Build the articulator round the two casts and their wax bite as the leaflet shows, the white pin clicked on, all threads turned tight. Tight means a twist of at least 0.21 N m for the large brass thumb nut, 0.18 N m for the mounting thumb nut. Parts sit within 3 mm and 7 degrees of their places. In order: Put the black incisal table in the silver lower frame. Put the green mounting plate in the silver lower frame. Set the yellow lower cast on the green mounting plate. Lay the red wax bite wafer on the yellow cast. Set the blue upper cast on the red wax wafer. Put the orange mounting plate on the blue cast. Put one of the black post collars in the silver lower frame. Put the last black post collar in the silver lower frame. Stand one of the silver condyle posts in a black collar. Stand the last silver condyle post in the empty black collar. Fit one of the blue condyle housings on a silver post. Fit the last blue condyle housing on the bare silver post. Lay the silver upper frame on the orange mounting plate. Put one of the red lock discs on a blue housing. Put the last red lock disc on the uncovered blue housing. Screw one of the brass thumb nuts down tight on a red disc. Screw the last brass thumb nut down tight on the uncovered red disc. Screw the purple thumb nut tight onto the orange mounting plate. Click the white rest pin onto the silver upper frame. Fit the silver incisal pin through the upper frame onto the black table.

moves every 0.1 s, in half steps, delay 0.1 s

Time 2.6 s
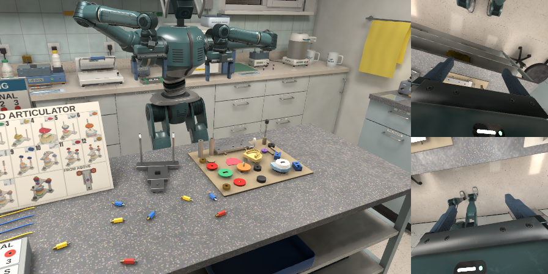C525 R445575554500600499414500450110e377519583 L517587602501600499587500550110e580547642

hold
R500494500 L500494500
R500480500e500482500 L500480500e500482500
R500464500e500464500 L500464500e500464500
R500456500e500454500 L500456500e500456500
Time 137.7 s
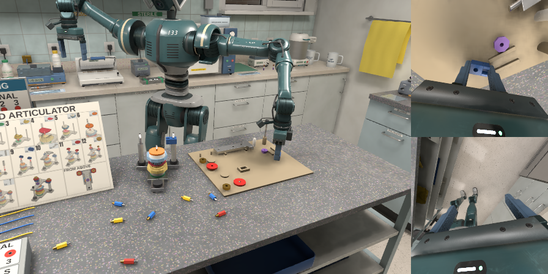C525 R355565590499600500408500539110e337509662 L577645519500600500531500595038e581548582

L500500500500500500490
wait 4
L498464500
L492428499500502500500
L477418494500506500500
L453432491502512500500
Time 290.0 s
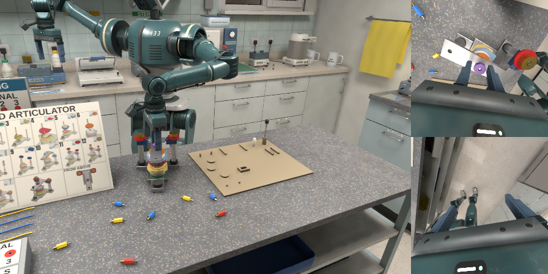C525 R338565576499600500408500539110e320509648 L460615479499600499450500587035e520555525

L500500500500386498500
L498500500500386500500
L500502500500386500500
L502500500500386500500
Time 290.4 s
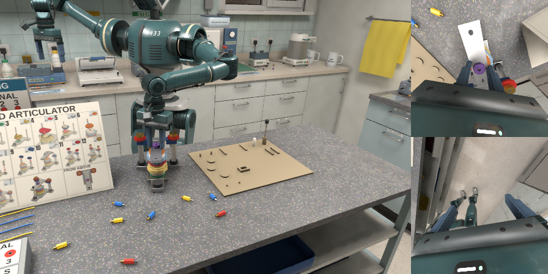C525 R338565576499600500408500539110e320509648 L460615479499600500401499512035e520556525

L500500500500386500500e502494500
L500500500500386500500
L500500500500392500500
L500500500500418498500
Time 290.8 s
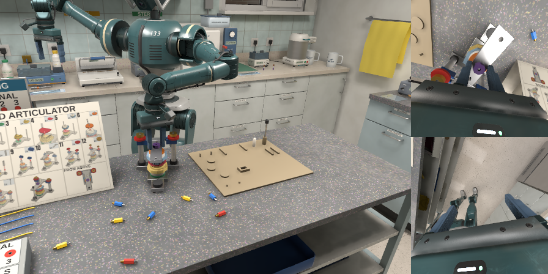C525 R338565576499600500408500539110e320509648 L460615479499600499418499443035e521555525

L500500500500450498500
L500500500500478500500
hold
L500500500
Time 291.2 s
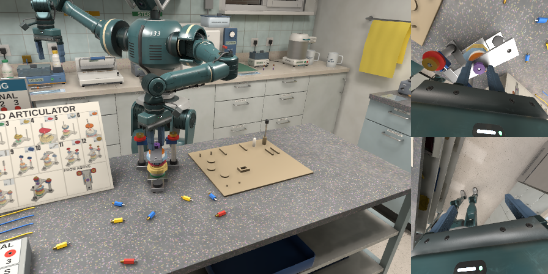C525 R338565576499600500408500539110e320509648 L460615479499600500441499419035e520556525

hold
L500500500500500500500
hold
L500500500
hold
L500500500500500500465
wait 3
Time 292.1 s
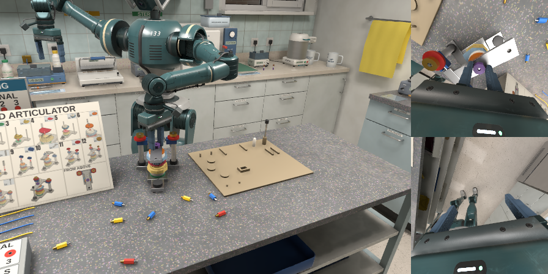C525 R338565576499600500408499539110e320509648 L460615479499600500441499419024e520556525

L500502500
L502510500
L506518503500508500500
L506520503500546500500
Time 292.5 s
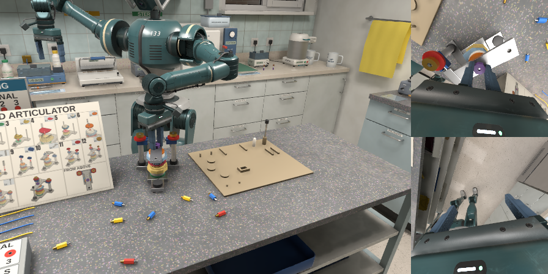C525 R338565576499600500408500539110e320509648 L460615479499600499440499420024e521556525

L506520501502588498500
L504520501502608498500
L504520501500612498500
L504520503500614498500
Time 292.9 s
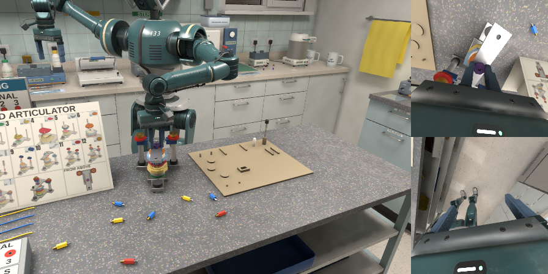C525 R337565576499600500408500539110e320509648 L460615479498600499405498469024e521556525

L506520501500614498500
L506520501502614498500
L506520501502614498500e500496500
L504520501500616498500
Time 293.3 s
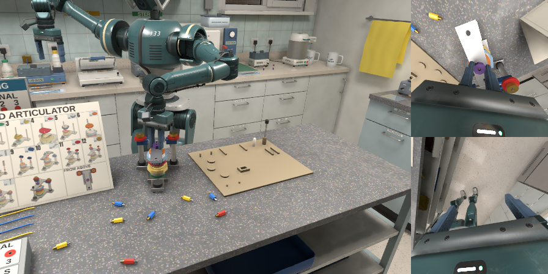C525 R337565576499600500408500539110e320509648 L460615479498600499413499548024e521556526

L504520503500614498500
L506520501500614498500
L506520501500614498500
L506520501500614498500
